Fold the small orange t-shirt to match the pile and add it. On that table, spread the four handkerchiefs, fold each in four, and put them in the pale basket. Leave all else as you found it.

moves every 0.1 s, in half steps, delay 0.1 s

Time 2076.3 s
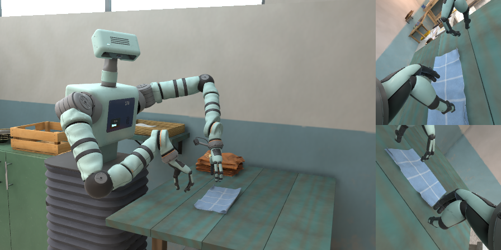C510 R498613565495600501597505477019t513524605i518555605m503556605e430594518 L532612600498600504483496598066t513500605i518421605m503421605e520517672

R494490498499496497500 L504504474496530499500
R496490499500496496500 L504506478496530500500
R496490499500496496500 L505508476496530499500
R495490496 L504508474496532499500
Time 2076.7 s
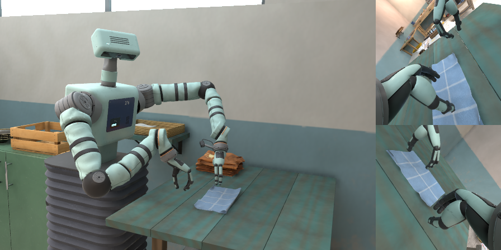C510 R497611564498600500598502480019t513524605i518555605m503556605e429593517 L534614594499600502506498600066t513500605i518421605m503421605e522532676

R494490493501496498500 L502510473498532499500
R493490495499496497500 L504512474498528499500
R495492496499498497500 L502510479496524499500
R496494499501498498500 L499506487496516499500
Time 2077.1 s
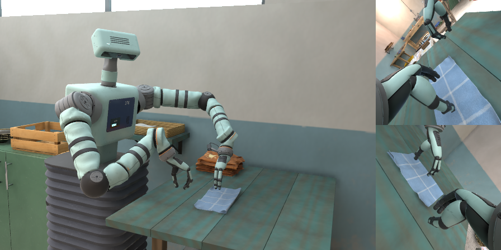C510 R496610563499600500598501483019t513524605i518555605m503556605e428593515 L535617588500600500529500596066t513500605i518421605m503421605e523543672

R497494501 L498502493498508499500
hold
L497498501500500500500
hold
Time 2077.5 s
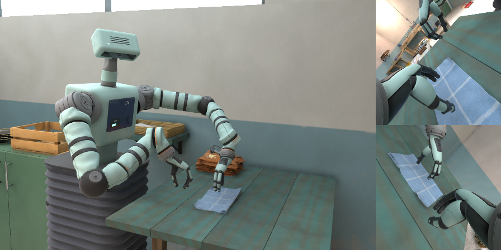C510 R496609563500600500599500483019t513524605i518555605m503556605e428593515 L535618586500600499534501594066t513500605i518421605m503421605e523545671

hold
L499506502
L500514504
L500522504
L499526504
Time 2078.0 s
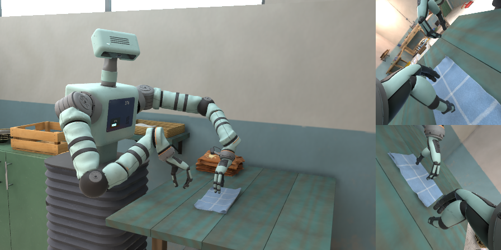C510 R496609563500600500599500483019t513524605i518555605m503556605e428593515 L535620587500600499534501594066t513500605i518421605m503421605e522548670

L499524504
L499518502e499510491
L497516501
L497514501
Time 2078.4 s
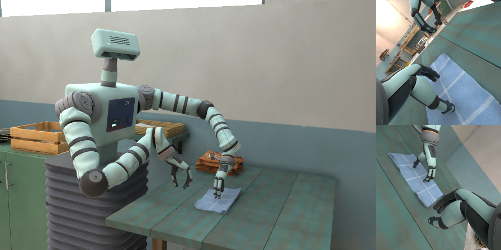C510 R496609563500600500599500483019t513524605i518555605m503556605e428593515 L535626587500600499534501594066t513500605i518421605m503421605e522551669

L498508499
hold
L497498501
hold
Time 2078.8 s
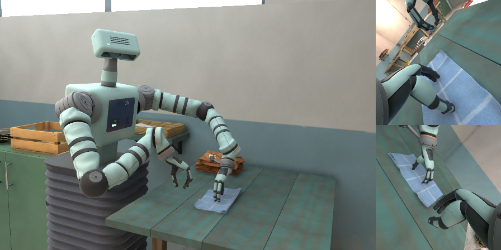C510 R496609563500600500599500483019t513524605i518555605m503556605e428593515 L535628587500600499534501594067t512500605i518421605m503421605e522552669

hold
Lt500495500i500507500m500506500
Lt500489500i500512500m500512500
Lt500488500i500513500m500512500
Lt500489500i500505500m500505500
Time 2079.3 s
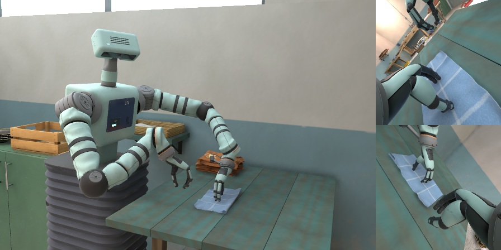C510 R496609563500600500599500483019t513524605i518555605m503556605e428593515 L535628587500600499534501594048t512492605i518432605m503431605e522552669

Lt500496500i500504500m500504500
Lt500497500m500503500
Lt500499500i500501500m500501500
Lt501494500i500504500m500501500
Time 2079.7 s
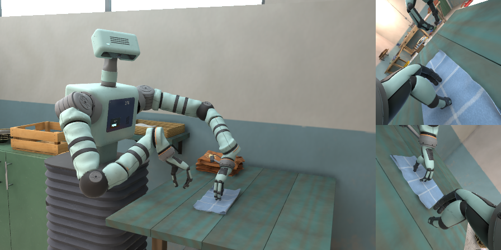C510 R496609563500600500599500483019t513524605i518555605m503556605e428593515 L535628587500600499534501594041t512488605i518436605m503435605e522552669

Lt501491499i500506500m500502500
Lm500503500
Lt500494499i500504499m500504500
hold
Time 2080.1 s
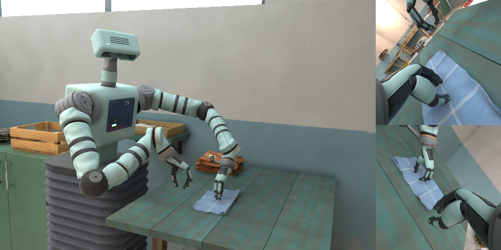C510 R496609563500600500599500483019t513524605i518555605m503556605e428593515 L535628587500600499534501594029t513481604i518442605m503438605e522552669

Lt500499500i500501500m500502500
Lt500501500
Lm500501500
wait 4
Lt500501500
Li500499500
hold
hold
hold
L496498499
L497498497t500504501i500497501m500497501
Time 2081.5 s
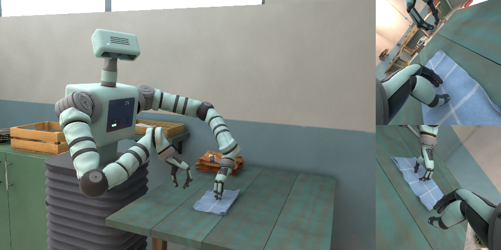C510 R496609563500600500599500483019t513524605i518555605m503556605e428593515 L535628587500600499534501594028t513481604i518442605m504440605e522552669

L496498494t500511501i500488501m500489501
L496498494497500501500t500517501i500482501m500483501
R498498499 L496498494t500516500i500483499m500484499
L495498496t500514499i500490499m500489499
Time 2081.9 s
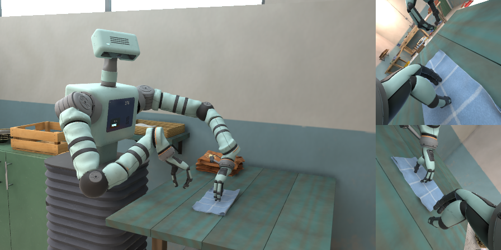C510 R496609563500600500599500483019t513524605i518555605m503556605e428593515 L535628586499600498534502594053t513492605i518427606m503427606e522552668

L497498497498500499500t500510499i500496499m500496499
L497498497497500501500i500499500
L496498494497500501500m500501500
L496498494
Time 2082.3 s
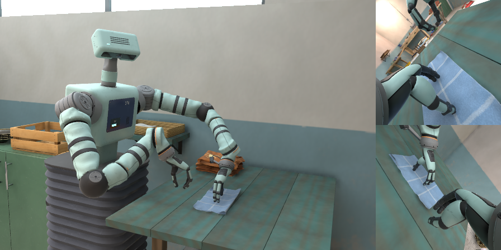C510 R496609563500600500599500483019t513524605i518555605m503556605e428593515 L535628585499600497534503594071t512504604i518421605m503421605e521553668

L495498496t500499500
L495496496497500501500t500497500
L497496497t501496500
Lt501496500
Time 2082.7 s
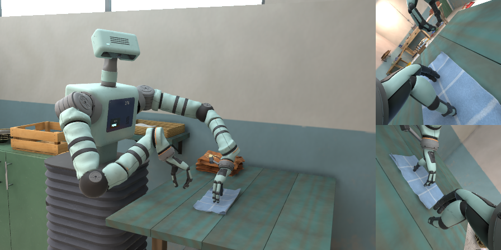C510 R496609563500600500599500483019t513524605i518555605m503556605e428593515 L534628583498600496534505594071t513504604i518421605m503421605e521553667

Lt500496501
hold
Lt500497501
Lt500496501
hold
L498500499503500499500
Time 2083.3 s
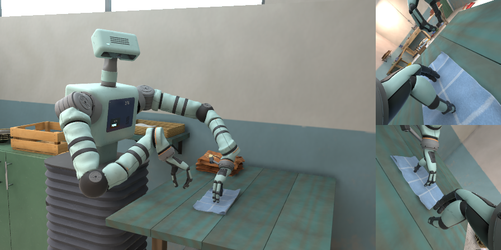C510 R496609563500600500599500483019t513524605i518555605m503556605e428593515 L534628583498600496534505594067t513501605i518421605m503421605e521553667

L498500499505500498500t500497500
L496502499505500498500
L496502499505500498500
L497500501
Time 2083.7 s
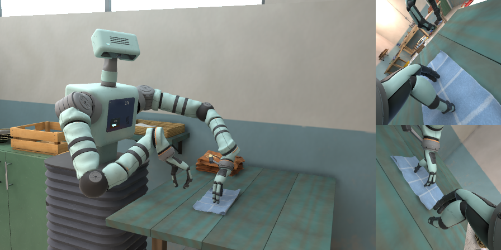C510 R496609563500600500599500483019t513524605i518555605m503556605e428593515 L534628583500600500534500594066t513499605i518421605m503422605e522552665

hold
hold
Lt500497500i500503500m500503501
L499500504t500492500i500509500m500509501
L500500506t500488500i500512500m500512500
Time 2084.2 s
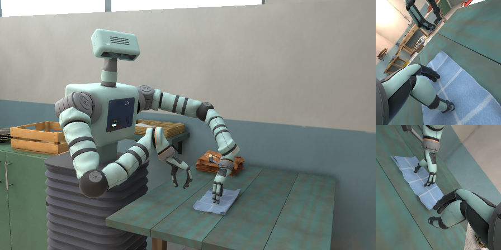C510 R496609563500600500599500483019t513524605i518555605m503556605e428593515 L534628583500600500534500594060t513496605i518425605m503423605e522552665

L499500508t500499500i500501500m500502500
L499500508t500495500i500502500m500501500
L502500507t500491500i500505500m500502500
L502500507
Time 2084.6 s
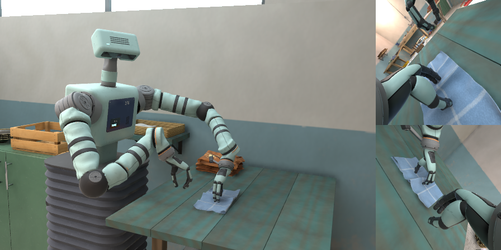C510 R496609563500600500599500483019t513524605i518555605m503556605e428593515 L535628585500600500534500594047t513489605i518431605m503428605e522552666

L500500506t500493499i500505500m500504500
L500500506t500493499i500505500m500505500
L500500506t501494499i500506500m500505500
Li500505499
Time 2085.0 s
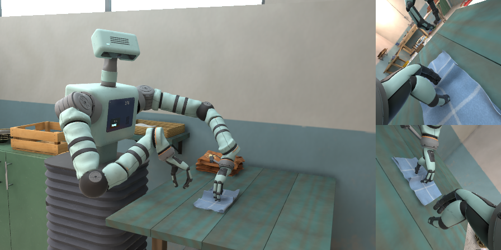C510 R496609563500600500599500483019t513524605i518555605m503556605e428593515 L535628586500600500534500594033t513481604i518437605m503434605e522552667

Lm500504500
L499500502t500500501i500502500
Lt500501500
hold
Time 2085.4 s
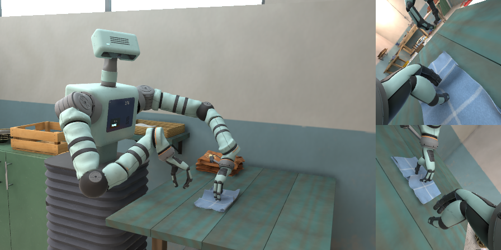C510 R496609563500600500599500483019t513524605i518555605m503556605e428593515 L535628586500600500534500594028t513479604i518440605m503437605e522552668

Lm500502500
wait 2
Lt500501501
Lt500500501
Lt500496500i500503500m500502500
Lt500491498i500506499m500504499
Lt500491498i500506499
L499500502497500501500i500505499m500503500
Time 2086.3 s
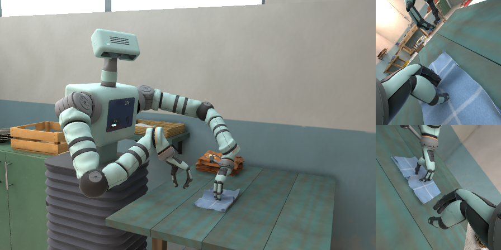C510 R496609563500600500599500483019t513524605i518555605m503556605e428593515 L535628586500600500534500594020t513475603i518444605m503441605e522552667

Lt500496499m500503500
L497498501498500499500i500503500
L497498501t500497500m500502500
Li500502500m500502500
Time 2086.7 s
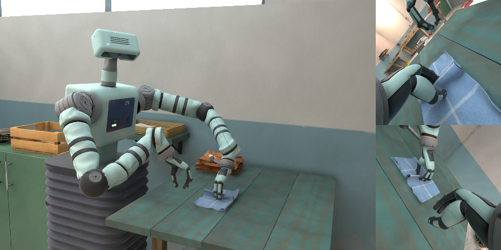C510 R496609563500600500599500483019t513524605i518555605m503556605e428593515 L535628586500600498534501594012t513470602i518448604m503444604e521552668

Lt500498500i500502499m500502500
Lt500497500i500503500m500502500
Li500503500m500502500
Lm500502500
Lt500497499i500503499m500503500
hold
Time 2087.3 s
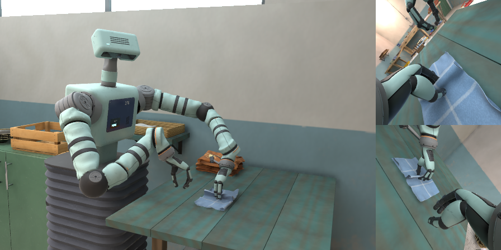C510 R496609563500600500599500483019t513524605i518555605m503556605e428593515 L535628586500600499534501594005t513467603i518451604m503448604e521552668

Lt500497499
hold
Li499502499
Lt500497499
Lm500501500
Li500502500
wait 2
L497494501i500503499
L497488501t500496499
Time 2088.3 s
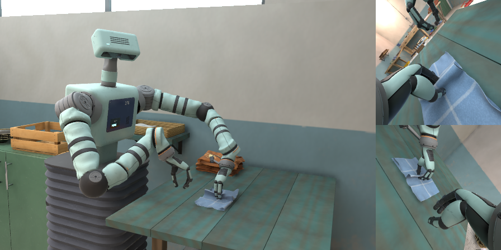C510 R496609563500600500599500483019t513524605i518555605m503556605e428593515 L535628586500600499534501594002t513466602i517453604m503450604e522552668

L498482499m500501499
L497476501500502500500
L497474501m500501500
L497476501
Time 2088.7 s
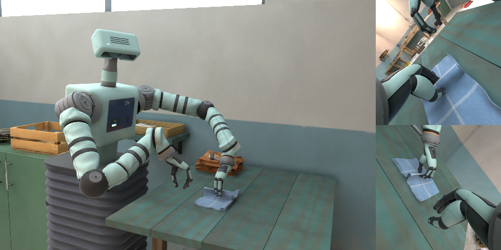C510 R496609563500600500599500483019t513524605i518555605m503556605e428593515 L535624586500600499535501594002t513466603i517453604m503450604e522550669

L497476501
L498474499502502501500e502482494
L498474499
L497476501
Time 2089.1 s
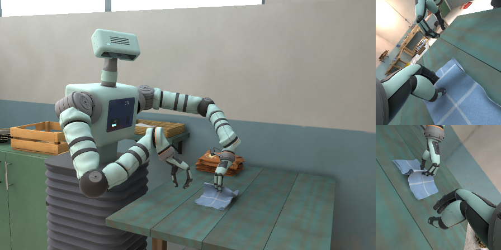C510 R496609563500600500599500483019t513524605i518555605m503556605e427593515 L535619586500600499536501593002t513466603i517453604m503450605e523546669

L497480501
L497484501500502500500
hold
L498496499
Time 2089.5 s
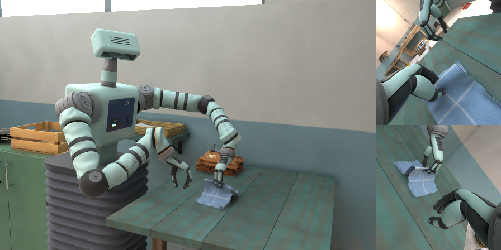C510 R496609563500600500599500483019t513524605i518555605m503556605e427593515 L535616586500600499536501593002t513466603i517453604m503450605e523544670

hold
hold
L499490504501500498500
L499480508
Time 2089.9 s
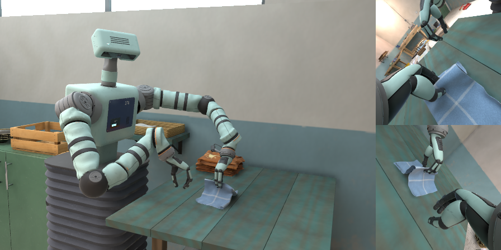C510 R496609563500600500599500483019t513524605i518555605m503556605e427593515 L535616586500600500536500593002t513466603i517453604m503450605e523543670

L501472513503500499500
L504468517504502500500
L505466519504502500500
L505466521503502497500
